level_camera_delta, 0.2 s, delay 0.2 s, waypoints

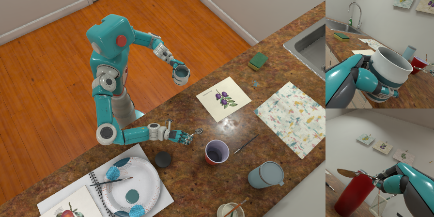R 116 920 306, 91 34 -22, 30 -93 -21, 0, tips 10 29 81, 14 33 83, 3 33 83, -8 29 80, -17 31 72. L 86 909 613, 12 22 -97, -99 1 -12, 63, tips 9 8 81, 13 -69 82, 2 -67 84, -8 -68 81, -19 -69 67. Camera 1028, 0 90 44, 100 0 0

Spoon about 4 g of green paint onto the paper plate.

R498469507500500500500t501505498i499497498m499498498r500500501l500500500 L507492492509508499487t502454496i500520503m501519499r500513502l500500500
